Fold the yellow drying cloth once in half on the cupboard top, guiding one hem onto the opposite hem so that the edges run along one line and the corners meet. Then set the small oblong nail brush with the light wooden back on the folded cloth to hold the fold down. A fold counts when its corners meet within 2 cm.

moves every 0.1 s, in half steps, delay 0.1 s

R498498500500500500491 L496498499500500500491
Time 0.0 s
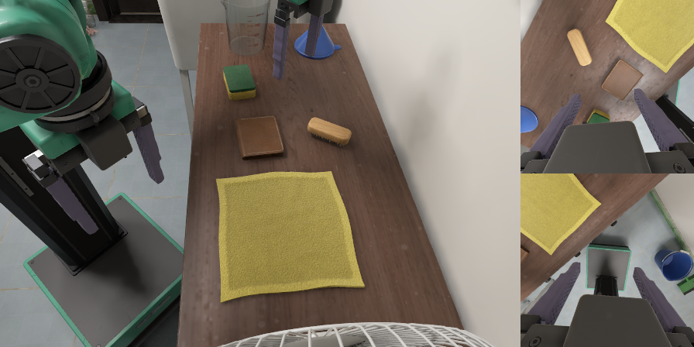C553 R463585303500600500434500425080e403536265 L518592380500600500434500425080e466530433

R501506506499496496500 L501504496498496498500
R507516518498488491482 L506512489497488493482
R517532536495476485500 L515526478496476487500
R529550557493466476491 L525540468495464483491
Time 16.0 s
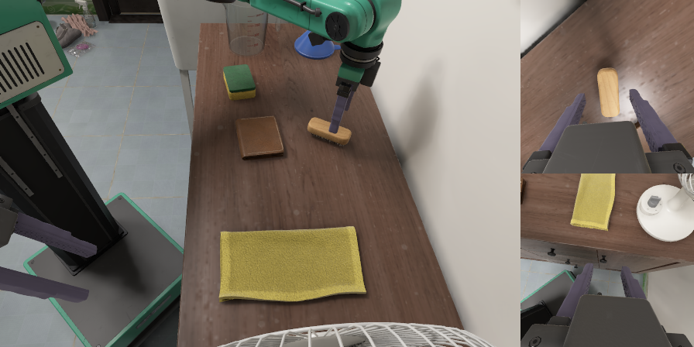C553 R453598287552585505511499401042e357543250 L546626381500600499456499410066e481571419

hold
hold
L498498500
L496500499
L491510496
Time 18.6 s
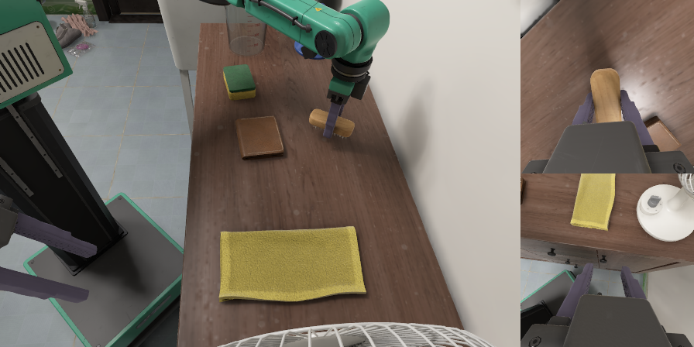C553 R453598287552585505511499401042e358543250 L543631380500600500455500411035e480572420

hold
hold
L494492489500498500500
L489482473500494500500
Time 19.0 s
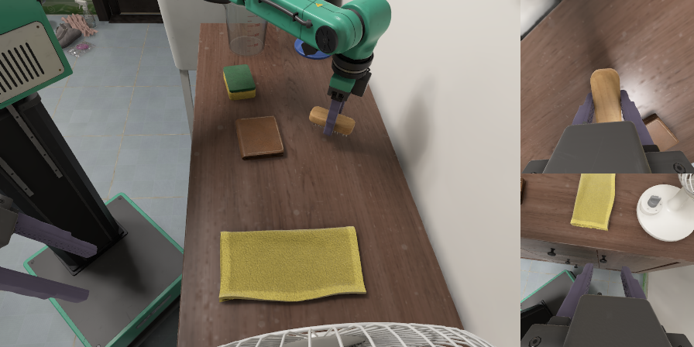C553 R453598287552585505511499401042e358543250 L543630380500600500455500411035e480572420

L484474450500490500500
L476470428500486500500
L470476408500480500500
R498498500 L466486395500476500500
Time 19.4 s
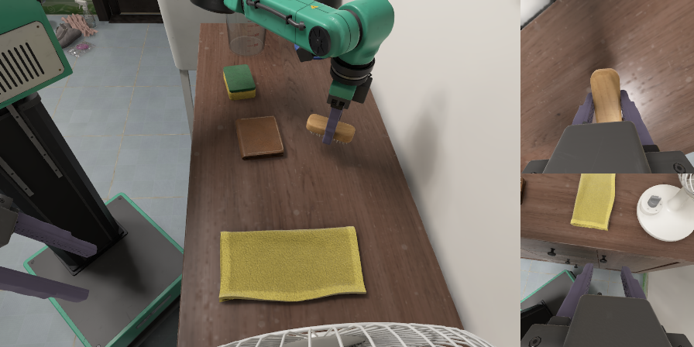C553 R453598287552585505511499401042e358543250 L539625367500600500463500407035e481574415

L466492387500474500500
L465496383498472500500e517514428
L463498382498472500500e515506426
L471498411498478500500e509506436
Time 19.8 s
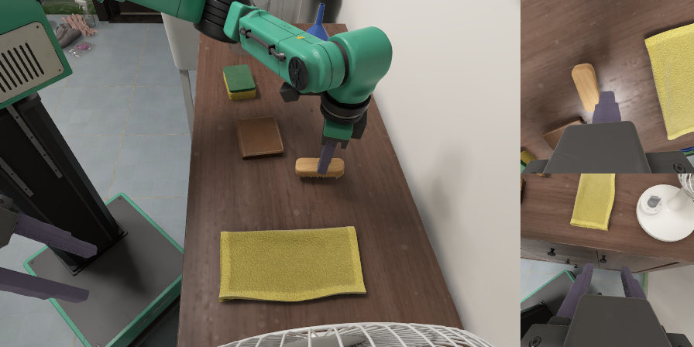C553 R453598286552585505511499401042e358543250 L532624343500600500483500402000e485580401

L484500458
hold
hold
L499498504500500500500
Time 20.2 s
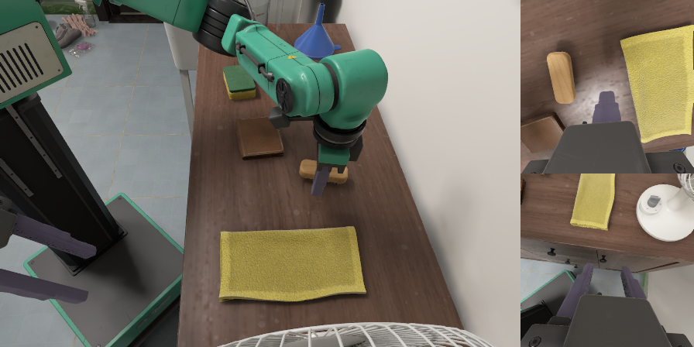C553 R453598286552585505511499401042e358543250 L529624334500600500490500401000e486581393

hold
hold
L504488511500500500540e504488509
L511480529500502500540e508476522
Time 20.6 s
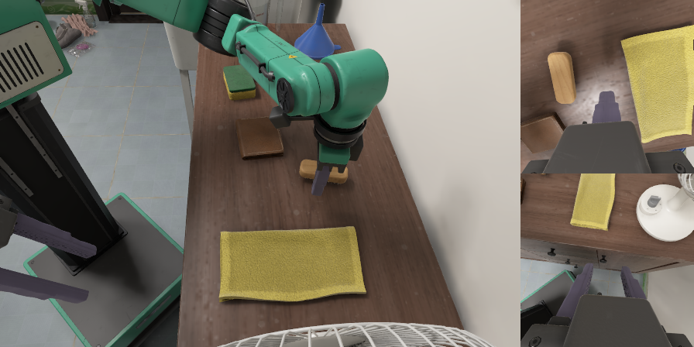C553 R453598286552585505511499401042e358543250 L529624334500600500490500401000e486581393

L524478552500506500540e505474536
L533482570500508500538
L533500570500508500500
L527522560500508500500
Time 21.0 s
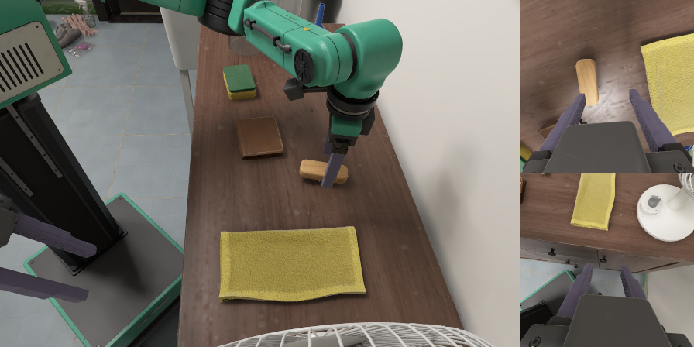C553 R453598287552585505511499401042e358543250 L535620346500600500485500401066e487576400

L519528538
L508524520
L500512508
L497502504500500498500
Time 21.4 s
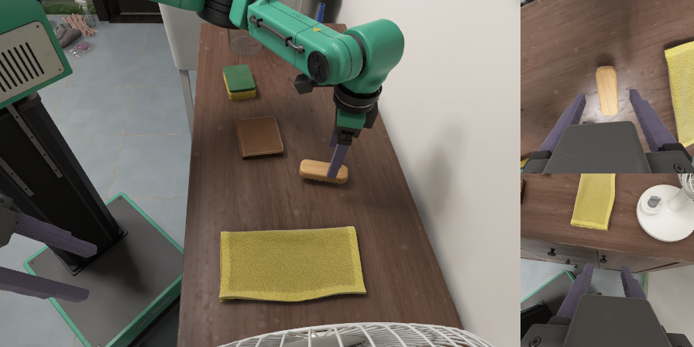C553 R453598286552585505511499401042e358543250 L539626353499600500483500402066e486575404

hold
hold
L493510496
L487524495
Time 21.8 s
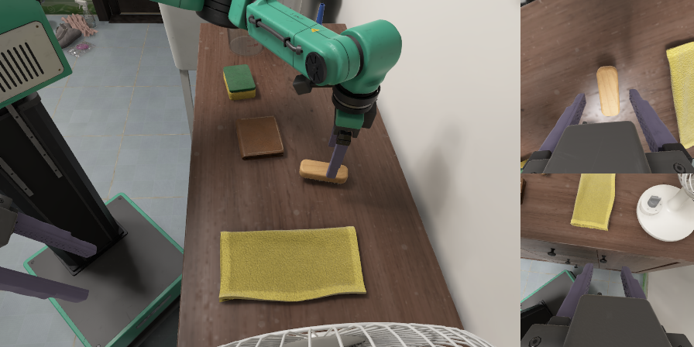C553 R453598287552585505511499401042e358543250 L539626353500600500483500402066e486575405

L485540495500502500500
L488546498
L492542500
L496530501
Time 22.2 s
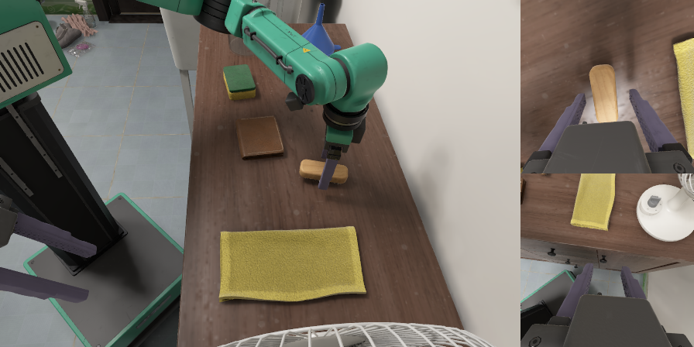C553 R453598286552585505511499401042e358543250 L536635352500600500482500402066e484578406

L498516502
hold
hold
L498496500500500500460
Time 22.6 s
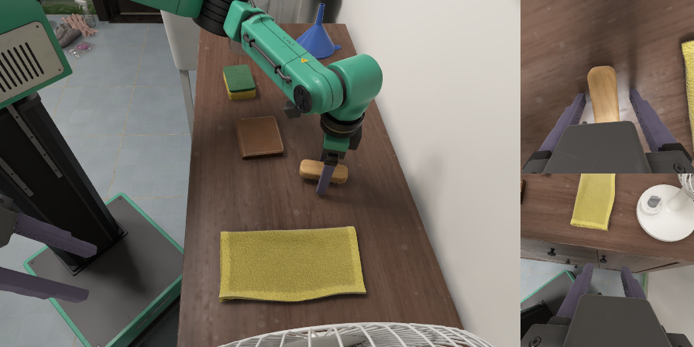C553 R453598286552585505511499401042e358543250 L536638352500600500482500402066e484579406

L498498500500500500460
L498498500500500500460
L498498500500500500465
L498496500
L498488500
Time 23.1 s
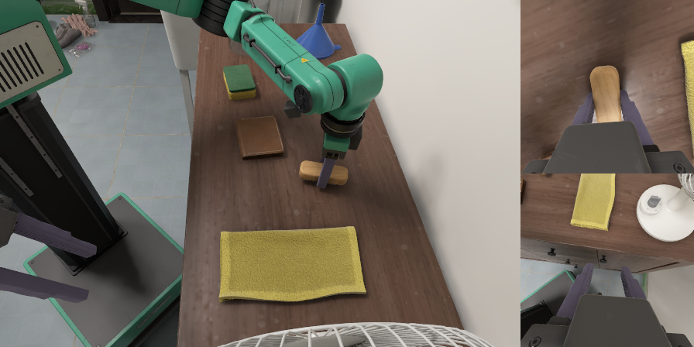C553 R453598286552585505511499401042e358543250 L536638352500600500482500402035e484579405

L498476502
L498460502
L498450502
L498466502
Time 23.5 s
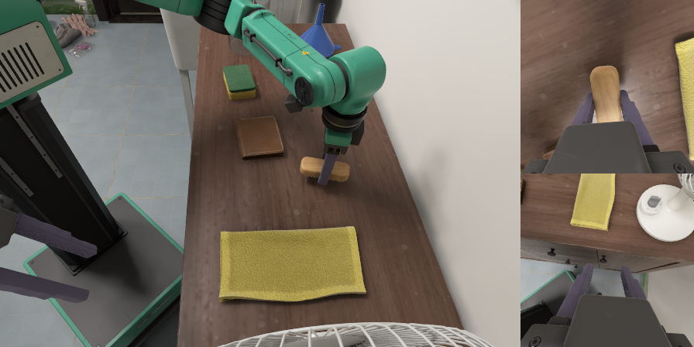C553 R453598286552585505511499401042e358543250 L536633352500600500482500402035e484578406

L498486500
hold
hold
hold
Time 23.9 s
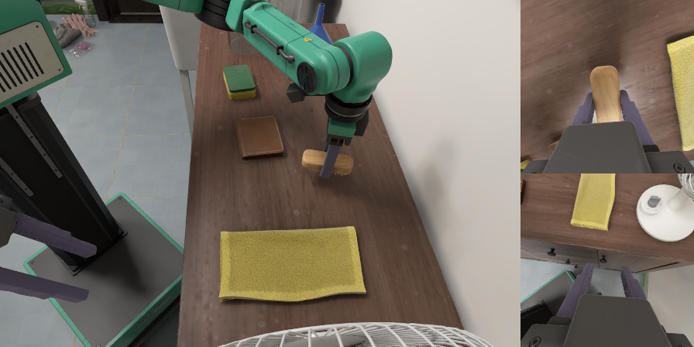C553 R453598286552585505511499401042e358543250 L536629352500600500482500402035e485577406

hold
L494490491
L491482476500496500500
L483476454500492500500
L475472432500490500500
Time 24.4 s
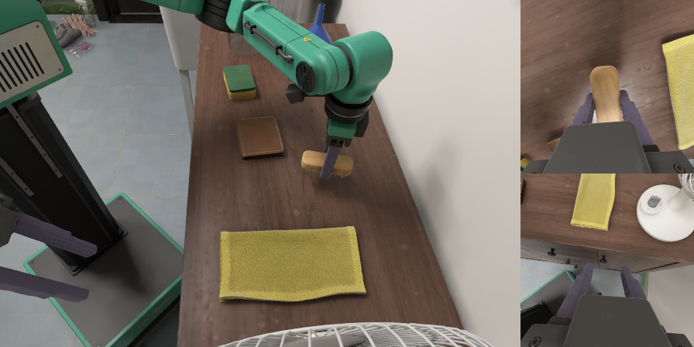C553 R453598287552585505511499401042e358543250 L536628350500600500483500401035e485577404

L469476412500484498500
L463484399500480500500
L463492392498478500500
L463502392498478500500
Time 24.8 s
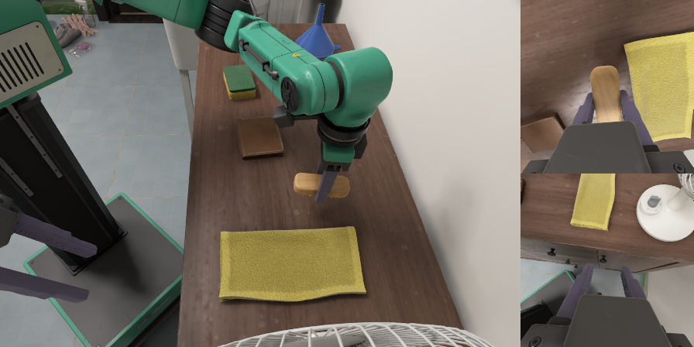C553 R453598286552585505511499401042e358543250 L530623332500600501494501400035e487579390

L468514408498480498500e493502425
L472524425498486498500e490502439
L480534447498492500500e489504455
L486540467
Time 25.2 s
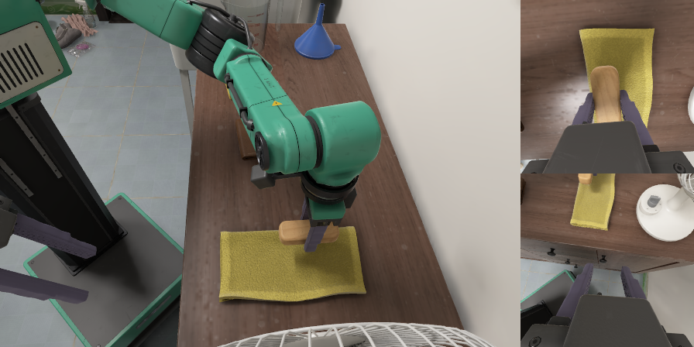C553 R453598286552585505511499401042e358543250 L523626311500600501509501400035e485580374

L493536482498498500500
L496528491
L498518498
L498510502
